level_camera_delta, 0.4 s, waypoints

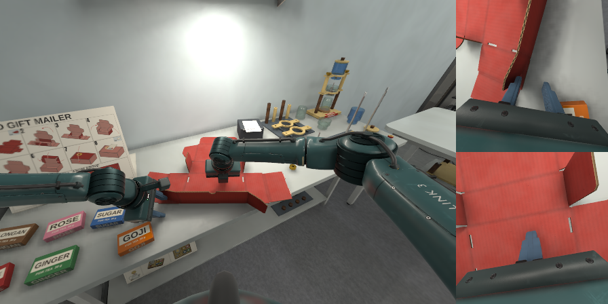R -19 458 444, -2 92 39, 100 0 5, 0. L -209 450 317, 20 90 40, 7 39 -92, 42. Base. Camera 476, 0 60 80, 100 0 0

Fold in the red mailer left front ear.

R502510499499500499501 L531494539488503500510 B500500500
